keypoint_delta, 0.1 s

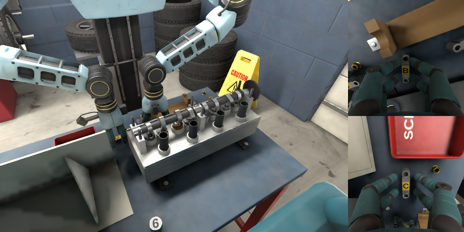R -195 487 440, 0 100 1, -49 -1 87, 32, tips 19 -24 131, 19 24 131, -19 24 131, -19 -24 131. L -65 489 503, -1 100 1, 99 0 13, 9, tips 19 12 130, 19 -13 131, -19 -13 131, -19 12 130. Base. Camera 509, 0 66 75, 100 0 0

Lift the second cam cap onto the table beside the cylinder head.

R500500500502500496498500504t500499499m500500500r500500500 L500500500491500499509500501t500490496i500518492m500518492r500483492 B500500500
